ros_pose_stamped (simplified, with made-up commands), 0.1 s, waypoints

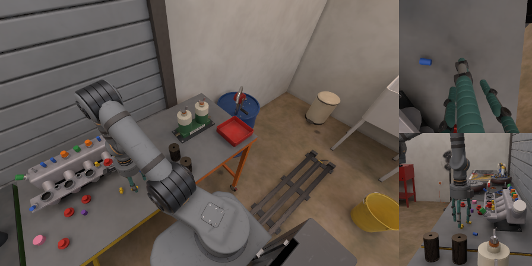R 494 131 891, -1 5 -100, -87 -50 -2, 64. Base. Camera 2 121 1710, 52 -40 -76, -61 -79 0
pose: {position: {x: 0.4938, y: 0.1315, z: 0.8913}, orientation: {x: -0.866, y: 0.499, z: 0.017, w: 0.022}}
gripper: {position: 0.0643}
base: {forward: 0.0000, left: 0.0000, turn_left: 0.000}

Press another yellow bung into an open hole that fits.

pose: {position: {x: 0.4942, y: 0.1314, z: 0.8923}, orientation: {x: -0.866, y: 0.500, z: 0.016, w: 0.023}}
base: {forward: -0.0001, left: -0.0001, turn_left: 0.000}
